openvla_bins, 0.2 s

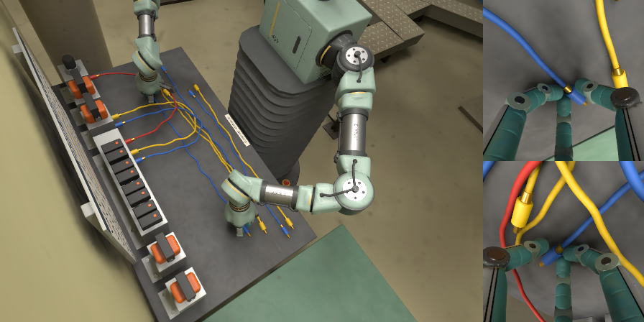R -355 -254 1160, -25 26 93, -71 60 -36, 14, tips 0 -28 147, 7 4 146, -8 4 147. L -2 213 971, 2 61 79, 89 -37 27, 12, tips 0 24 148, 7 -5 146, -8 -4 147. Base. Camera 962, 15 -47 -87

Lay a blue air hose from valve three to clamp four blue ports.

128 128 128 128 128 128 26 128 128 128 126 128 128 128 128 128 128 128 128 128 128 128 16 128 127 128 126 130 128 128 128 128 128 128 128
